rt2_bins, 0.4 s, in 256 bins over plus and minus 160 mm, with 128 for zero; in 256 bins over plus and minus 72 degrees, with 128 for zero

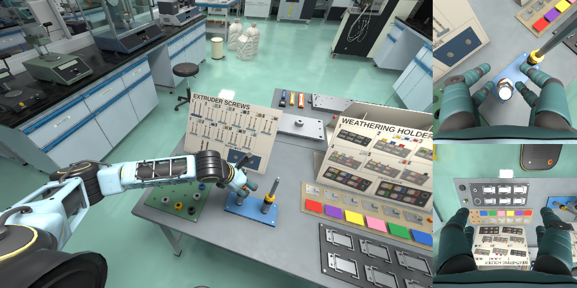R 359 -427 432, 0 0 -100, 0 100 0, 112, tips 19 -66 131, 19 66 131, -19 66 131, -19 -66 131. L 475 37 155, 45 -42 -79, -68 -73 0, 46, tips 19 31 131, 19 -31 131, -19 -27 133, -19 27 133. Base. Head 19 46. Camera 129 25 686, 66 23 -72, 32 -95 0

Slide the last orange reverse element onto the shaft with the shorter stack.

0 128 128 128 128 128 128 0 128 128 128 128 128 128 128 128 128 128 128 128 122 134 128 128 128 128 174 128 123 127 128 135 127 128 139 127 128 118 127 128 128 128 128 128
